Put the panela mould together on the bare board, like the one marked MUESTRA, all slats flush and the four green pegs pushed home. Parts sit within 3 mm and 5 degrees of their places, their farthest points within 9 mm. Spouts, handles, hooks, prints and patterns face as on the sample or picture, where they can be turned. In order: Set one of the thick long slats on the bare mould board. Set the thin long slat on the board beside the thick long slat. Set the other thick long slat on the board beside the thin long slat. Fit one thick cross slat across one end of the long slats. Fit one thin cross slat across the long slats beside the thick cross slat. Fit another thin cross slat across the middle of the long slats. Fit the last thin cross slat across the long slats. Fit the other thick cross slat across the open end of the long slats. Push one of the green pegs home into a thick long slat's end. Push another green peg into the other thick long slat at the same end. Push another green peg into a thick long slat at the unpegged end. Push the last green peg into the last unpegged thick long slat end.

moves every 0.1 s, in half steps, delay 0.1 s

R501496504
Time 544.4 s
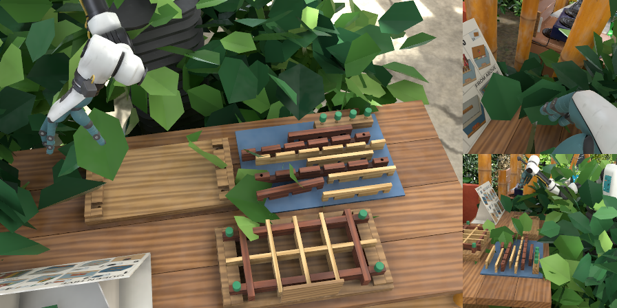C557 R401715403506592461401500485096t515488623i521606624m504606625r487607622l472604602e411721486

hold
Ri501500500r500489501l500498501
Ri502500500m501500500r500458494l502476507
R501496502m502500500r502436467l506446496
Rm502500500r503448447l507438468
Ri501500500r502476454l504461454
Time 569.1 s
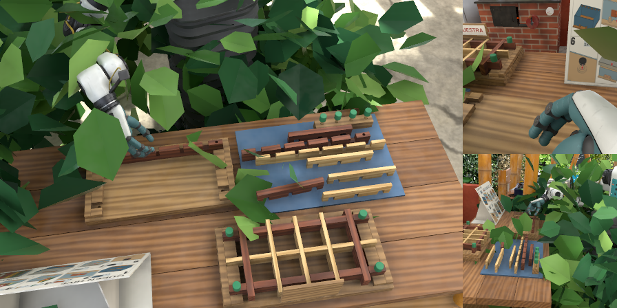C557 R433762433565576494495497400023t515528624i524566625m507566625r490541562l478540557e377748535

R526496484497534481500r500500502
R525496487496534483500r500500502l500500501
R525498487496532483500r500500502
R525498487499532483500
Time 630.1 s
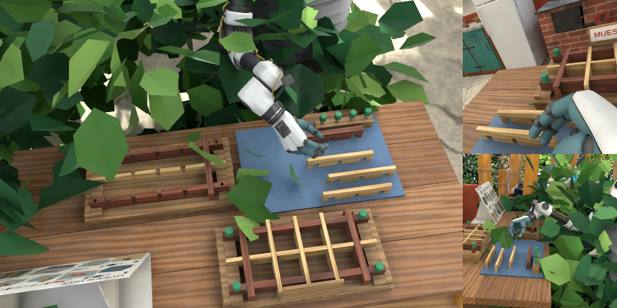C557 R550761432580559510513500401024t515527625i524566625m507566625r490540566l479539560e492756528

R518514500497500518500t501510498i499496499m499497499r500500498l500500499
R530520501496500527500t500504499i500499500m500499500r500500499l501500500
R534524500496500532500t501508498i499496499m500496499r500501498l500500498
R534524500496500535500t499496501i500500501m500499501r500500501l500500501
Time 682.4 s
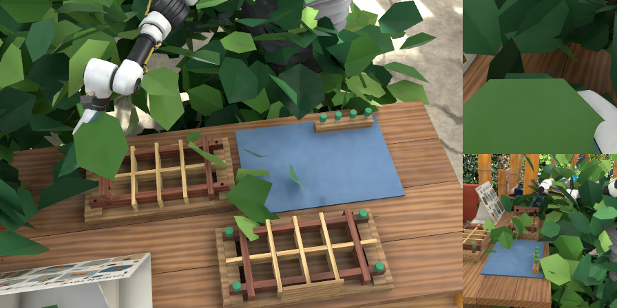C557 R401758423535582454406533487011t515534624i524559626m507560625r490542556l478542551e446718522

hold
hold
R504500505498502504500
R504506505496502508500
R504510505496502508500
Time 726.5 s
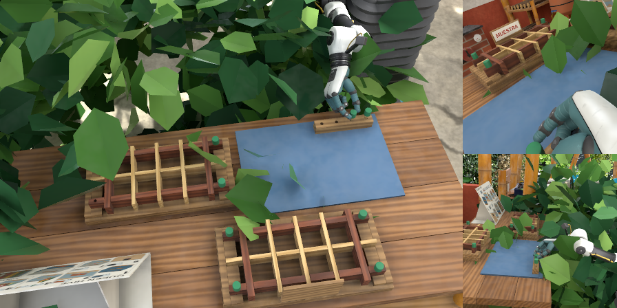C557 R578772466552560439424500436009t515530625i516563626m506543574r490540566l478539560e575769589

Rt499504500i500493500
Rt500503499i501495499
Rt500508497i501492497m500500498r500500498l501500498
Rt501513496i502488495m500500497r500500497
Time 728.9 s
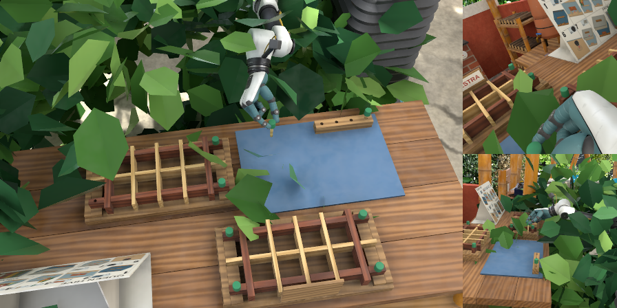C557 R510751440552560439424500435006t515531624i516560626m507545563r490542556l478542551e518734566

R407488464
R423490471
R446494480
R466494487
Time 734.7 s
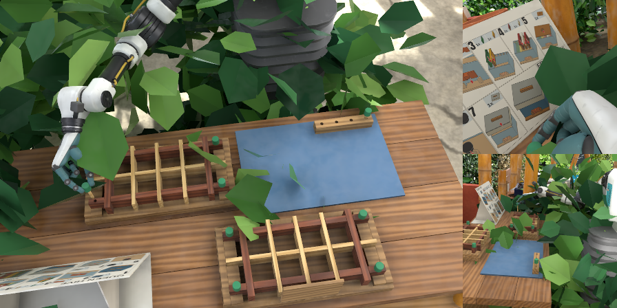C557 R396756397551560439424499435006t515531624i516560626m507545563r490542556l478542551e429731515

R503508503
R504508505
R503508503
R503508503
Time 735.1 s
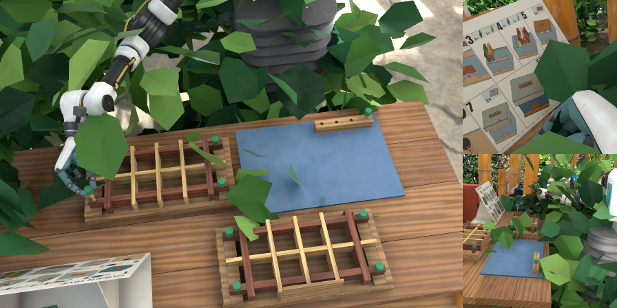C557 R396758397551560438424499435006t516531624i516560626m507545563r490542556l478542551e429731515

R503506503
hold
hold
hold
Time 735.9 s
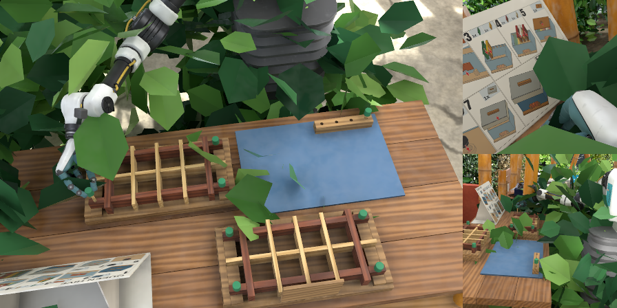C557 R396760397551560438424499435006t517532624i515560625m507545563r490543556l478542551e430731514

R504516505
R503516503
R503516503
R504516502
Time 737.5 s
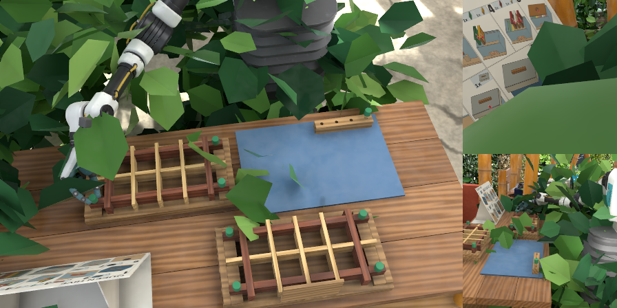C557 R396770397551560438424499435005t518532624i518560626m507545563r490543556l478542551e433732511

hold
R505508503
hold
R504508502
hold
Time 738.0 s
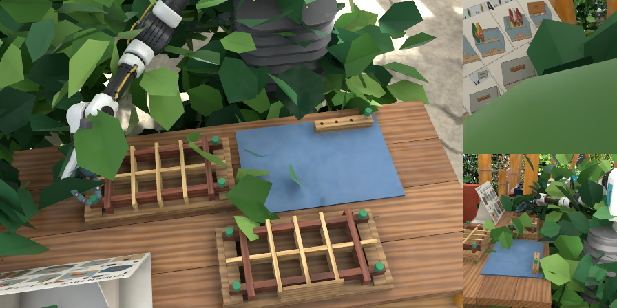C557 R396771397551560438424499436005t518532624i518560626m507545563r490543556l478542551e433732511

hold
R503502503t499514496i501485495
R503496503500500500500t500503499i500496499
Rt500498500i500501500
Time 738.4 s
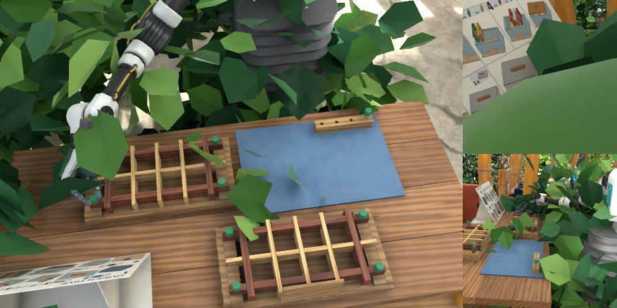C557 R396771397551560438424499435006t518532625i518560626m507545563r490543556l478542551e433732511

R504494502t500497500i500504500
R504476502t500494500i500508500m500500501r500500501l500500501
R507456505t498493499i498509499m500499505r500498503l500498503
R521446516501500502500t497495500i497506500m500498507l501497504
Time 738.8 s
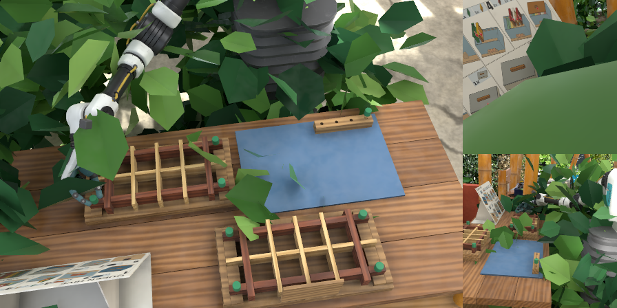C557 R396769397551559438424499436014t518527625i518566626m507545564r490543557l478542551e432732513

R543454529t497499500m500499507r500498506l501499503
R570470546m500500506r500499505l501498504
R593484558502500499500
R607494564502500499500i500499499r500500503l501498503
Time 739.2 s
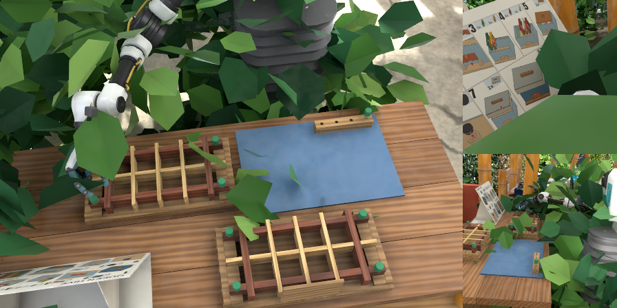C557 R405762403550561439423499436018t515524624i515570626m507543572r490540563l479539556e426737528

R609494568m500500501l500500502
R610496569500500500500r500500502
R609496568
R611496566r500500501l500501501
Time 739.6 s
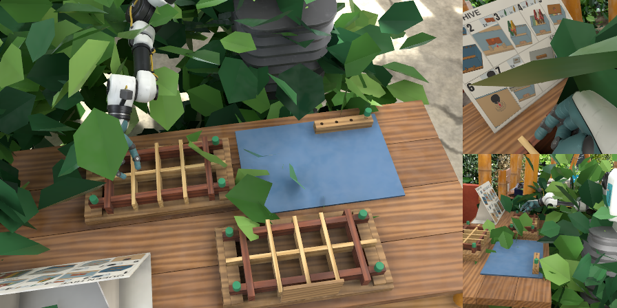C557 R426761416550561439423499436017t515524625i516569625m507543574r490540565l479538559e424739544

R611498566503498500500
R611498566m500500501
R611498566
R608498566503500500500
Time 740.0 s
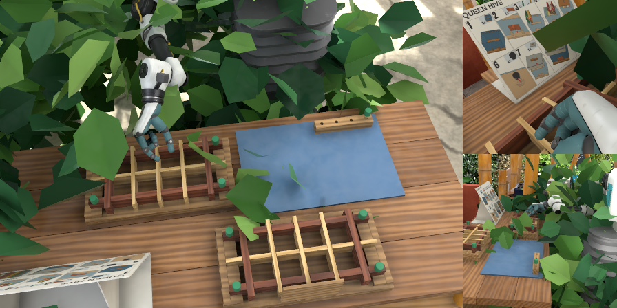C557 R448761429550562440423499436017t515524625i516569625m507543574r490540566l478539559e430747554

R603496563
R592496556
R577498545
R558498532
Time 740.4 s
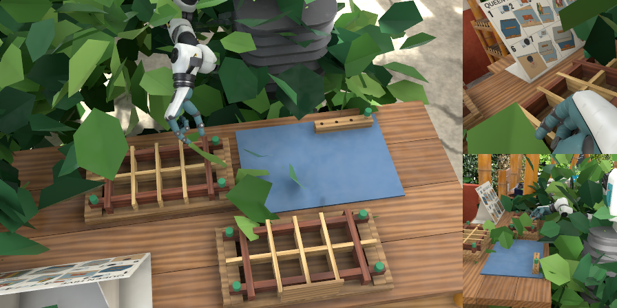C557 R467761441549563440423500437017t515524625i516569625m507543574r490540566l478539559e452762561

R542498522
R523498512
hold
hold
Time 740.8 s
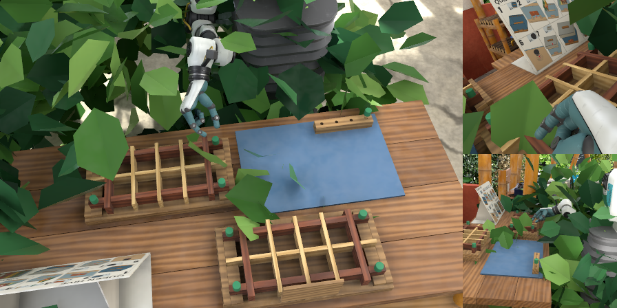C557 R474761445549563440423500436017t515524625i516569625m507543574r490540566l478539559e463765563

hold
hold
hold
R503500497
hold
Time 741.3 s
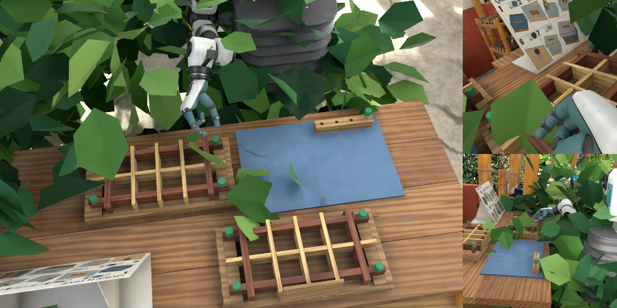C557 R474761445550563440423500436017t515524625i516569625m507543574r490540566l478539559e462765563

R503500497
hold
hold
hold
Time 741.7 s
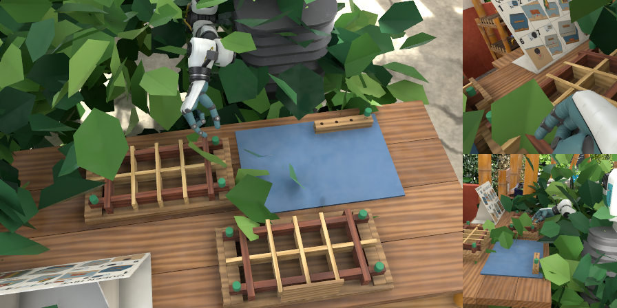C557 R474761445550563440423500436017t515524625i516569625m507543574r490540566l478539559e463765563

B500501500
B499505500
B497512500
B496520501
B494527501
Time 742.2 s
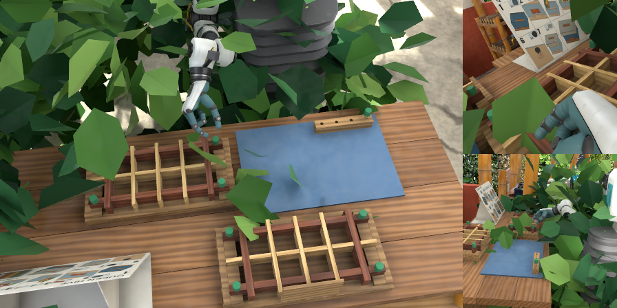C557 R476762446550563440423500436017t515524625i516569625m507543574r490540566l478539559e468766564

B493534501
B492540500
B491546501
B490550501
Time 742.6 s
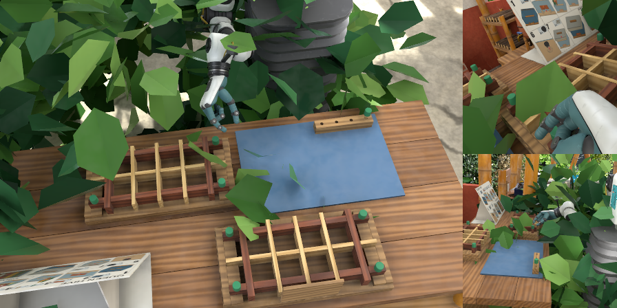C557 R492761451550563440423500436017t515524625i516569625m507543574r490540566l478539559e484766569

B489555501
B488558501
B487561502
B487562502
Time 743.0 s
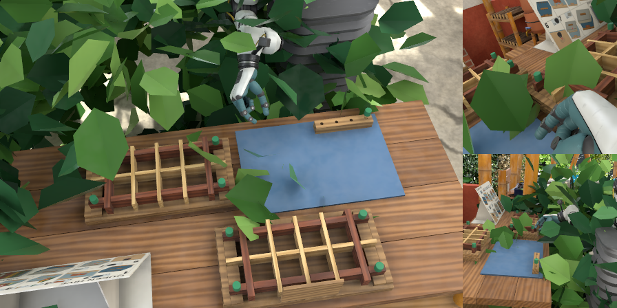C557 R515761458550563441424500436017t515524625i516569625m507543574r490540566l478539559e507766577

B487563501
B487564501
B487562501
B487560501
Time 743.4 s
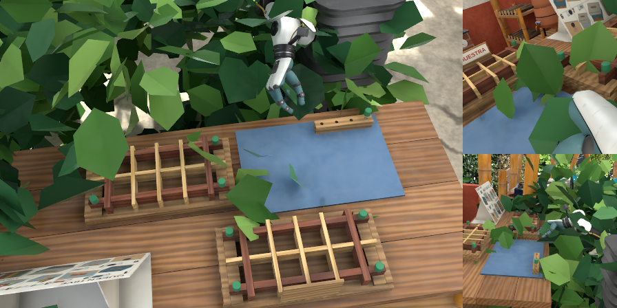C557 R541761467550563441424500435017t515524625i516569625m507543574r490540566l478539559e532765586

B488558501
B489554502
B490550502
B490545501
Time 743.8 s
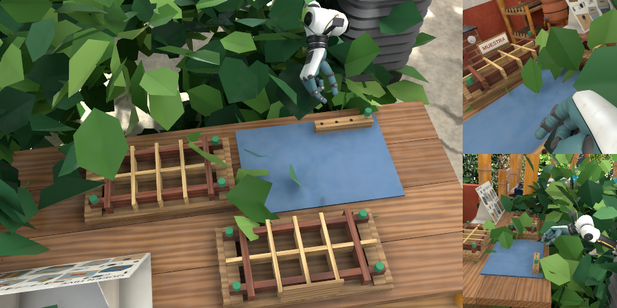C557 R565761475550563441424500435017t515524625i516569625m507543574r490540566l478539559e554765593

B491540500
B493533500
B495527501
B496519501
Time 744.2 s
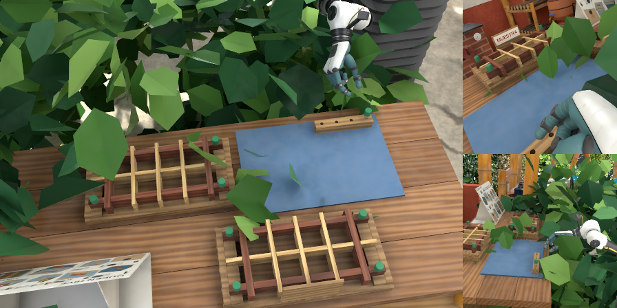C557 R581761481551563441424500435017t515524625i516569625m507543574r490540566l478539559e568765598

B497513500
hold
hold
hold
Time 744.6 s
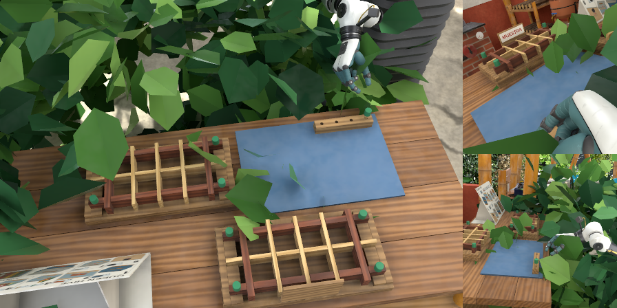C557 R585761482551563441424500435017t515524625i516569625m507543574r490540566l478539559e571765600

hold
hold
hold
R508498485t500503499i500498500
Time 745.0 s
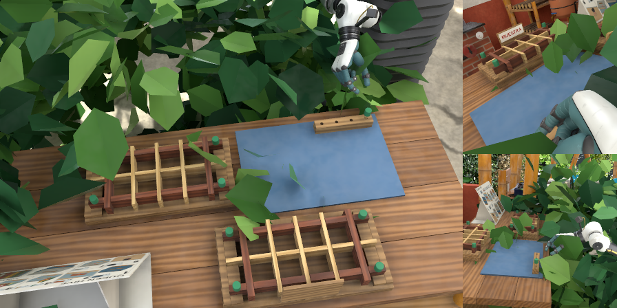C557 R585761482551563441424500435017t515524625i516569625m507543574r490540566l478539559e572766600

R513502468499500498500t500508498i500494499m500500498r500500498l501500499
R517504449497500497500t500503500i500498500m499500500r499500500l501500500
R522506439496500498500t500498501i500501501r500500501
R520516446496502498500m500500501r500500501l500500501
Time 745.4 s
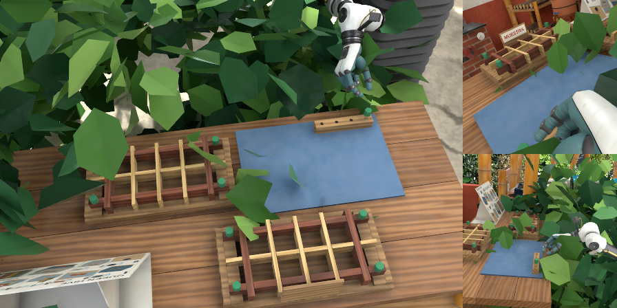C557 R587762475552562440424500435011t515529624i516566625m506543574r490540565l479539559e579768591

R514528464i499502500
R507534484
R503532495
R501528502
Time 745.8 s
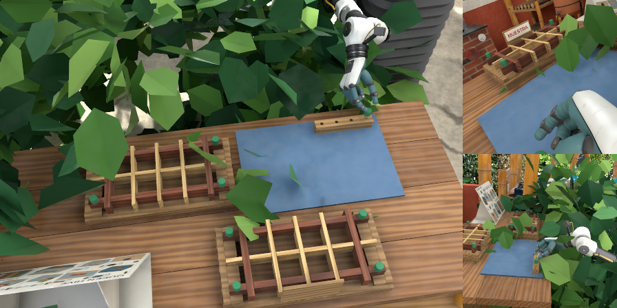C557 R589768468551560439424500435016t515525625i515569625m507543574r490540566l479539560e584768589

R501522502
R501512502
hold
hold
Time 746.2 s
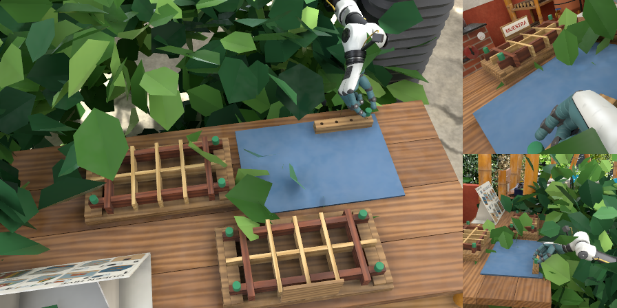C557 R589772468551560439424500435016t515525625i515569625m507543574r490540566l479539560e584768590

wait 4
R500496500
hold
hold
hold
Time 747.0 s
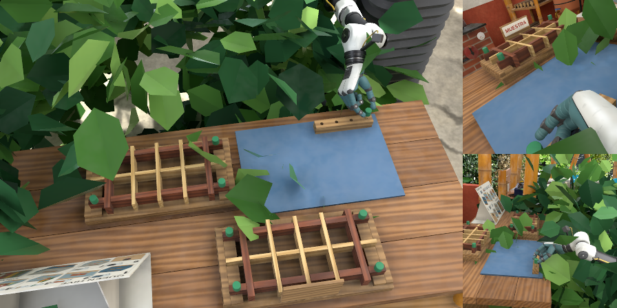C557 R589772468551560439424500435016t515525625i515569625m507543574r490540566l479539560e584768590

Rt500507500i500496500
hold
Ri500496500
Rt500506500i500495500
Rt500505500
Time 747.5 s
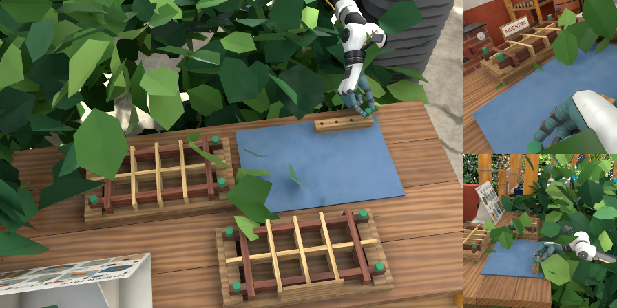C557 R589772468551560439424500435008t515532625i515565625m507543574r490540566l479539560e584768590

Rt500501500i500499500
Rt500505498i501495498m500500499r500500499l500500499
Rt501510496i502490497m500500497r500500497l500500497
R501494502t501513495i502488496l501500497
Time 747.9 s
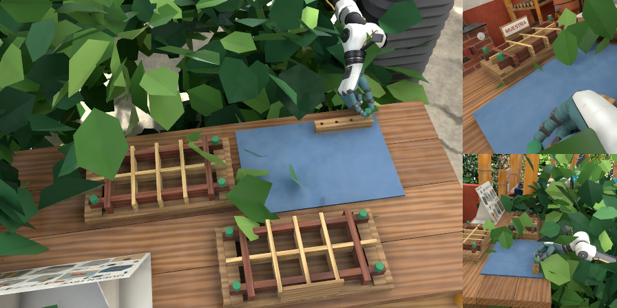C557 R589772468551560439424500435006t515533625i515564625m507543574r490540566l479539559e584768590

R501480502t501512496m500500497r500500497
R503460500m500500497r500500497l501501498
R503440500m500500497l501500498
R500430500m500500497r500500497l500500498
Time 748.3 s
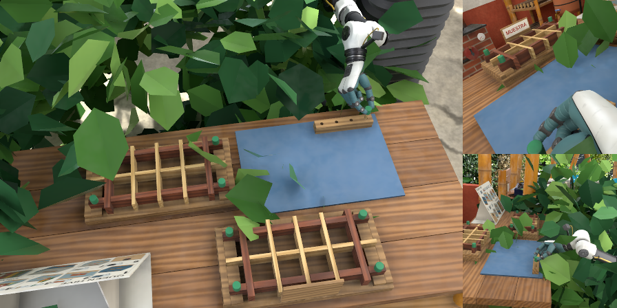C557 R589767468551560439424500436004t515534624i515563625m507543570r490540562l479540556e583768588

R481434495m500500497r500500497l500500498
R458444491
R426464484m500500497r500501497l500501498
R404480479
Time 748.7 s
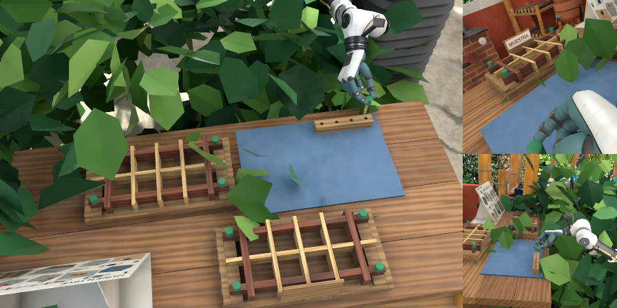C557 R583756467551560439424500435004t515534624i515563625m507543567r490540559l479540554e568764583

R390490475
R389490473m500501498r499501499l500501498
R389488473
R389488473
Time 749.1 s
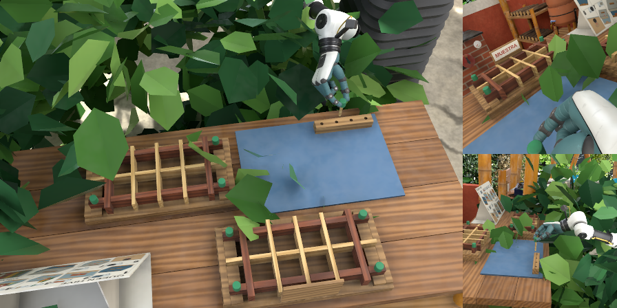C557 R561754462552560439424500435005t515534624i515563625m507544564r490541557l478541552e536744584

R387486475m500501499r500501499
R386488473
R386488473
R387488472
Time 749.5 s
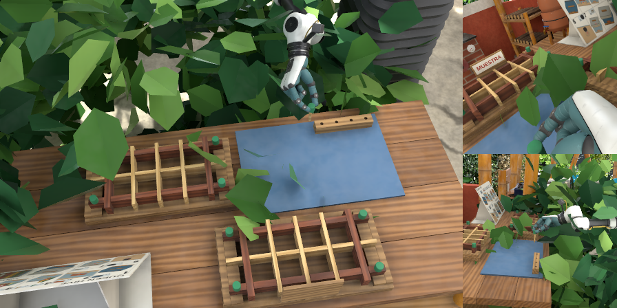C557 R539752457552560439424500435005t515534624i515563625m507545563r490542556l478542551e522723582

R387488475
R386488473
R387490475
R396488475
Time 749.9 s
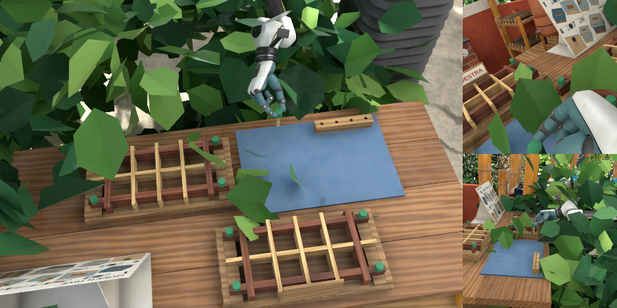C557 R515751451552560439424500435005t515534624i515563625m507545563r490542556l478542551e521719576

R409490480
R428492482
R448494489
R466494494
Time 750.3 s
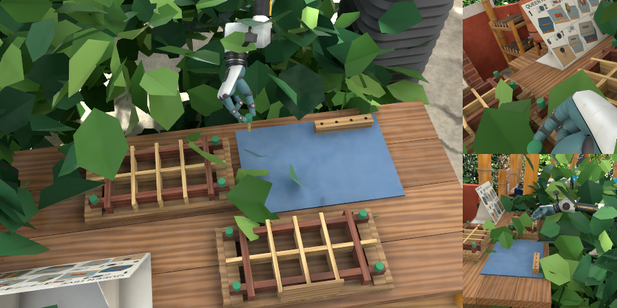C557 R497749447552560439424500435005t515534624i515563625m507545563r490542556l478542551e524721567

R483494499
hold
hold
R503496503
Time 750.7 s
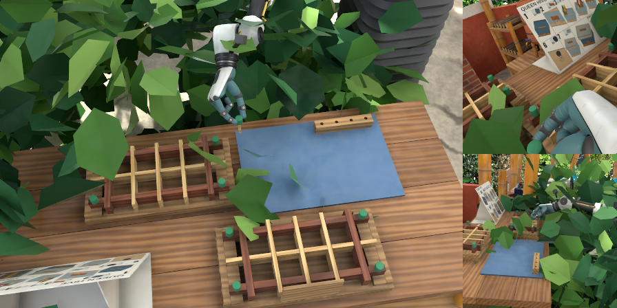C557 R494749446552560439424500435005t515534624i515563625m507545563r490542556l478542551e525721564

hold
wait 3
R505494506
hold
hold
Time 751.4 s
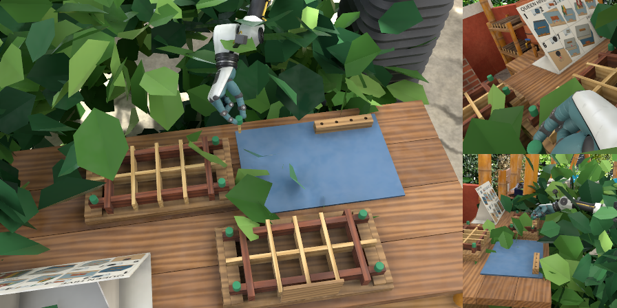C557 R494749446551560439424500435005t515534624i515563625m507545563r490542556l478542551e525721565

hold
hold
B500498500
Rt502511497r500501500 B500493500
B500487500
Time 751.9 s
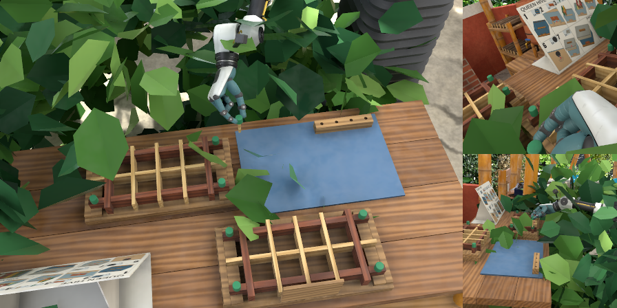C557 R494749446551560439424500435005t515534624i515563625m507545563r490542556l478542551e524721565

B500482500
B500477500
B500473500
B500468500
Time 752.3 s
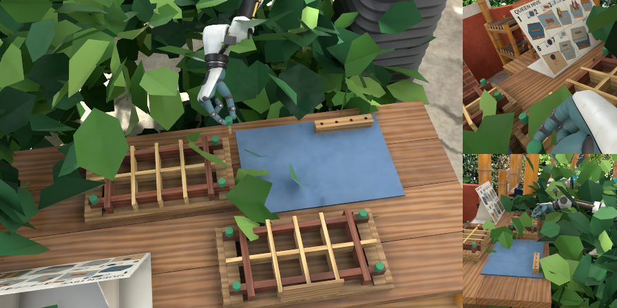C557 R484749445551560439424500435005t516534624i515563625m507545563r490543556l478542551e515721563

B500464500
B500460500
B501458500
B501454500
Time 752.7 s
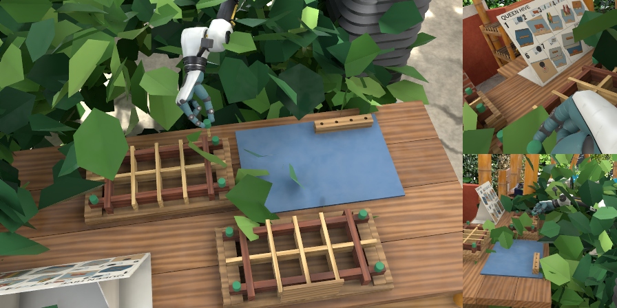C557 R468749443551560439424500436005t516534624i515563625m507545563r490543556l478542551e499721561

B500451500
B500450500
B500449500
B500448500
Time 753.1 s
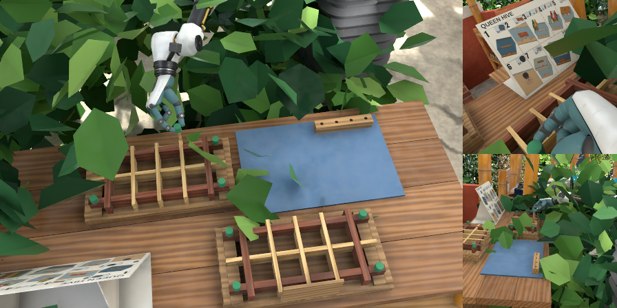C557 R447749439551560439424500435005t516534624i515563625m507545563r490543556l478542551e478721558

B500448500
B500450500
B500451500
B501452500
